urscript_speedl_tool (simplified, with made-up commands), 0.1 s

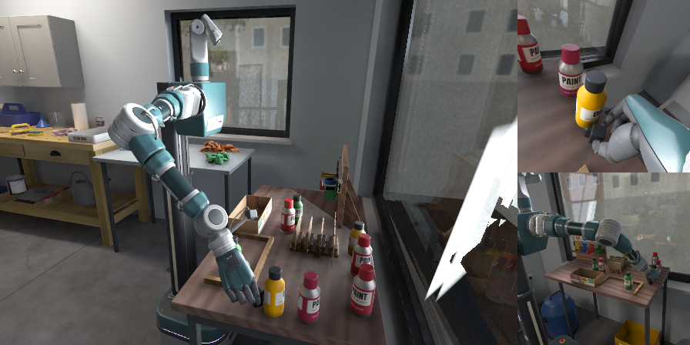R -1 530 610, 34 93 14, 35 1 -94, 8, tips 15 29 125, 16 61 126, 6 43 74, -10 40 66, -21 39 60. Base. Camera 560, 0 31 95, 100 -2 0

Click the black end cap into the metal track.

speedl(in_tool([0.000, 0.000, 0.000, 0.00, 0.00, 0.00]), a=5)
rq_move(255)
set_thumb([0.011, 0.103, -0.050])
set_index([0.013, -0.097, -0.051])
set_middle([0.000, 0.000, 0.000])
set_ring([0.000, 0.000, -0.010])
set_little([0.010, 0.000, -0.010])
set_base([0.000, 0.000, 0.00])
